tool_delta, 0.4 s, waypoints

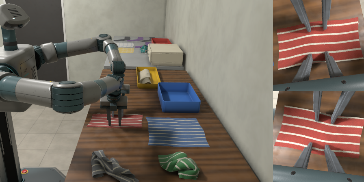R -97 656 1182, 0 96 28, 100 0 0, 40. L -90 657 1281, 1 96 -28, -100 1 0, 40. Base. Camera 676, 1 37 93, 100 -2 0

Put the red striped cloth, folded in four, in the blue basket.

R498501506 L498500507 B500500500
